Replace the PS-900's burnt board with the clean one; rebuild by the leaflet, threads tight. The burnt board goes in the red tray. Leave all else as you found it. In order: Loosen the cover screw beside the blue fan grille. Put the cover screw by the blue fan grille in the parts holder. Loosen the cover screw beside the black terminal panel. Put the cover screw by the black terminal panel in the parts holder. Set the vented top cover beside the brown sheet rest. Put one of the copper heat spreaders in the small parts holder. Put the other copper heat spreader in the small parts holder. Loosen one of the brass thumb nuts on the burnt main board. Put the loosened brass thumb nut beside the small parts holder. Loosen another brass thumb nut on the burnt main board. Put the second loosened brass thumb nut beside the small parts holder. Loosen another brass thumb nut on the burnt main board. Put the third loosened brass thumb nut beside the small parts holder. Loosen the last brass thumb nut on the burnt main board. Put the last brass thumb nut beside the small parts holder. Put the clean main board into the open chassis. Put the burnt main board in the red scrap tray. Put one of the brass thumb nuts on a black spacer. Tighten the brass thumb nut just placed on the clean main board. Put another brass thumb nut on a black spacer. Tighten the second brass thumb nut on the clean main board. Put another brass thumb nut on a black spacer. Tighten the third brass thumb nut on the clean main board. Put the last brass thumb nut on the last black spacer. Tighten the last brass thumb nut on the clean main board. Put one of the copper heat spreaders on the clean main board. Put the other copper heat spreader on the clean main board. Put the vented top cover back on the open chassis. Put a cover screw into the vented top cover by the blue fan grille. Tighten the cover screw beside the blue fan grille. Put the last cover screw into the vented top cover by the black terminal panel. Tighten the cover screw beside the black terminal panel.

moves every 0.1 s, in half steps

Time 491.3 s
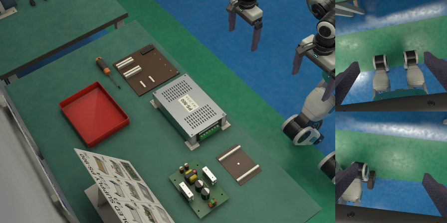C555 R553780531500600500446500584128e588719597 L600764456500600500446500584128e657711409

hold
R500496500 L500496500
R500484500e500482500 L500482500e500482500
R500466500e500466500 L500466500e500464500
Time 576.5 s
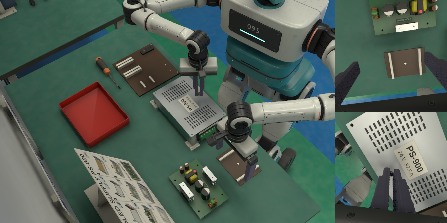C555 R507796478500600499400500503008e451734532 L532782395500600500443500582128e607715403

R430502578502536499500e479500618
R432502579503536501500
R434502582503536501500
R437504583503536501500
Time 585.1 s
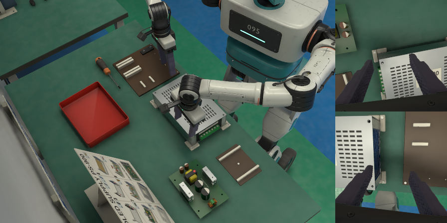C555 R478796511506599488456513589072e457737592 L493789437490598515444482581072e574719415

R574498420491492496500 L436526573507500505500
R581500426491490496500e464494402 L441522565507500505500
R587500432493490495500e470492396 L450520556507500505500
R592500438493492495500e478492395 L460516545505500506500
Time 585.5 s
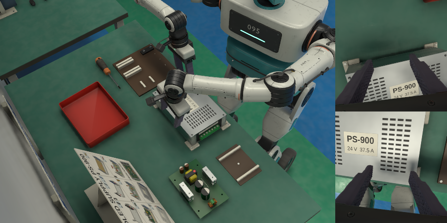C555 R498796494510598483450519584072e449736569 L479795452487597520445476580072e563724423

R592498442491492496500e487494394 L471514535
R586498452493492495500e497492401 L483508520
R577500461494492496500e501498412 L495504507501500502500
R563502470494494496500e507498429 L499500498
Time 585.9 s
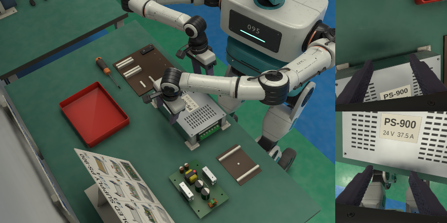C555 R517795484513597480446524580072e448734546 L476796456485597521445474579072e559726426

R549502477496496497500e506500445
R525500487
R509500496
hold
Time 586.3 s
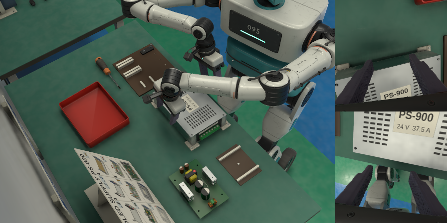C555 R522796482514597479445526580072e449734538 L476796456485597521445474579072e560726426

hold
hold
hold
R499522498 L501522502
R497544499 L503544505
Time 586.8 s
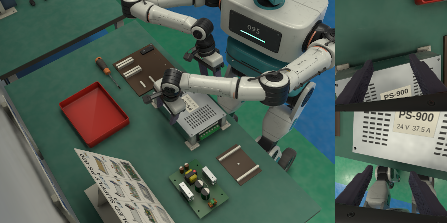C555 R521798482515597479445526579072e449735538 L476798456485597521445474579072e560727426

R497552499 L502554504
R500552500 L503550501
R500546500 L503544501
R499536498 L503536501
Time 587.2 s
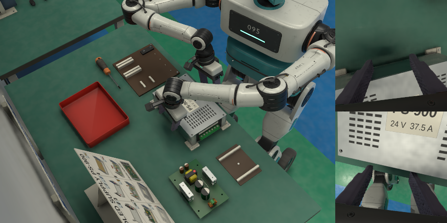C555 R521808482515597479445526579072e449742538 L477808456485597521445474579072e559733425

R494520496 L504520504
R490506494 L510506506
R489500492 L510500506
R490500494 L510500506
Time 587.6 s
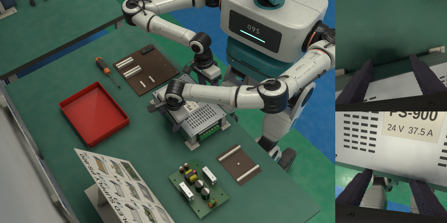C555 R520811481515597479445526580072e449744539 L478811457485597521445474579072e560734424

hold
R490496494498500501500 L508498507
R490482494 L508484507
R490462494 L508464507
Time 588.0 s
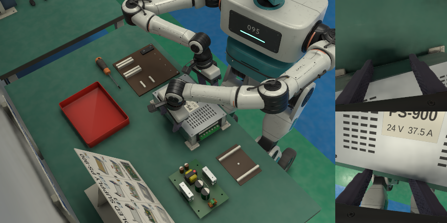C555 R520811481516597479445526580072e449743540 L478811457485597521445474580072e560733424

R490442494 L508444507
R490432494e499456503 L508434507e504480498
R490438494e501458502 L508438507e505462502
R490450494 L508452507
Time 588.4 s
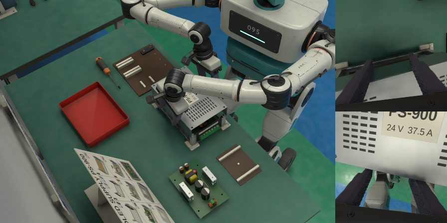C555 R520799481516597479445526580072e449736539 L478799457485597520445474580072e561727424

R490470494 L506472508
L507490510
R492496493
hold
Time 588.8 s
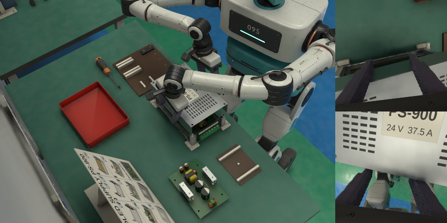C555 R520795481516597479445526579072e449734540 L478795457485597520445475579072e561724424

R495496489 L510498506
R511496468 L526498485
R529496443 L545500460
R544496427 L559500443
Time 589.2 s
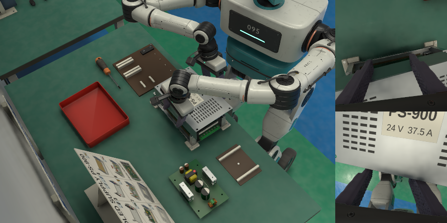C555 R526795474516597480445526579072e451734531 L484795450484597520445474579072e566724420

R549496419 L564500436
R550496417 L568498435
R552496416e549488415 L567498433
R552496416 L567500433
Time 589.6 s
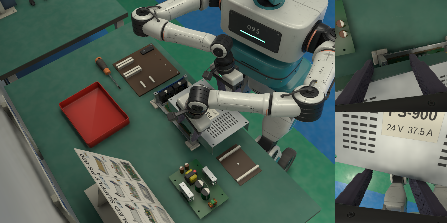C555 R539795458515597480445525579072e461732511 L497794434484597521445474579072e580724410

R552494416 L568500435e564498468
R552496416 L569500432e564496472
R552496416 L567498433
R552496416 L569500432
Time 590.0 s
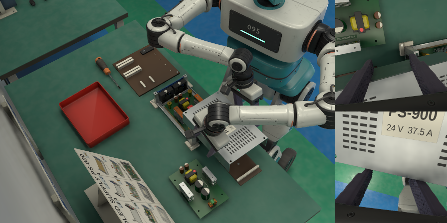C555 R550795444515597480445525580072e475732495 L509794420484597521445474579072e594724404

R550498417 L567502433
R547510420 L563514435
R541526426 L558530442
R527550446 L544554462
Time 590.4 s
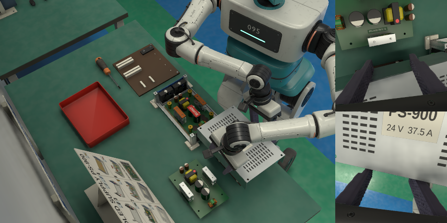C555 R563798429515597480445525580072e491733485 L521797405484597521445474580072e606728401

R509568469 L526572485e511526495
R496566484 L513572500
R490554489 L507558505
R489538492 L506542508
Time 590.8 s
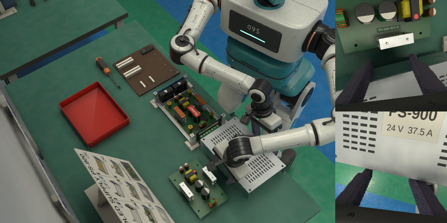C555 R565813426516597479445526579072e494741484 L524813402484597521445474580072e607734400

R489526492 L506530508
L506516508
R489502492
hold
hold
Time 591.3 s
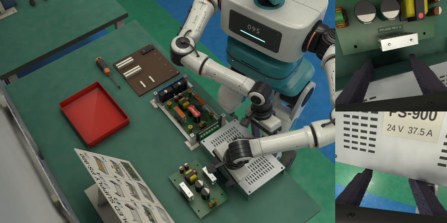C555 R566815426516597479445526579072e494743483 L524815402484597521445474580072e607735400

R497500499 L496502502
R504496504 L489498496
R507470505 L488468495
R501440506503500501503 L496432496497500499540
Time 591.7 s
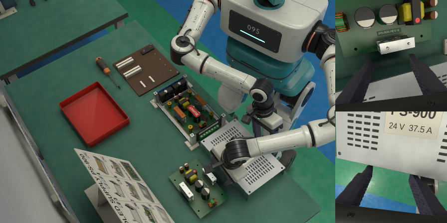C555 R566813426515597479445526579072e495741483 L522813401485597521445474579072e605735400

R482426518506500504500 L508408494490500494540
R462430535507500505500 L519400488482500487540e498432510
R441450552507500505500 L529406481478500484540
R428472565509500504500 L534420478478500484540
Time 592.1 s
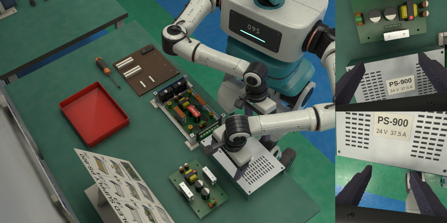C555 R556798435511598483444520581075e488733487 L527790398494599508443490582117e605722402

R423484570509500504500 L532438479482500487522
R423486570509500504500 L528452484487500491500
R421492571510500506500 L516474492493500495500
R420498572510498506500 L505492497
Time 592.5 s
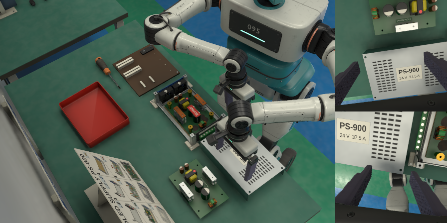C555 R539795450508599489444514581075e473730498 L532782396500600500443500582128e607715403

R420502572510498506500
R421502574510500506500
R422502573510500506500
R423502570510500506500
